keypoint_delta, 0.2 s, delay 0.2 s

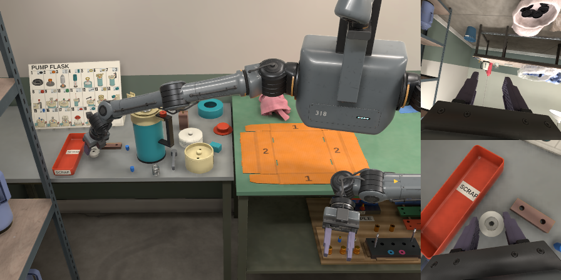R -523 1094 1540, -37 85 38, 72 0 70, 49. L 318 952 826, -24 39 -89, 96 0 -27, 49. Base. Camera 1876, -2 57 82, 100 3 0

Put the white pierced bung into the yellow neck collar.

R526445495504502502494501495 L499500500 B500500500
